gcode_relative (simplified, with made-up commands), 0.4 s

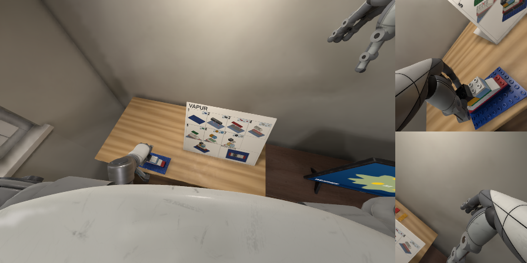R 510 -320 574, -1 -1 -100, 100 0 -1, 104, tips 9 -10 133, 25 112 135, 7 113 135, -11 113 131. L 338 292 92, 5 24 -97, -98 19 0, 12, tips 16 -31 122, 19 -72 123, 7 -47 72, -11 -44 63. Base. Head 6 60. Camera 149 6 765, 48 5 -88, 10 -100 0

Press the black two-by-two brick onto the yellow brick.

T2 G91 G1 X-0.5 Y-0.1 Z7.9 A0.0 B0.0 C0.0 S0.1
T2 M100 (middle) 0.0 -0.5 -1.9
T2 M100 (ring) 0.0 -1.3 -2.3
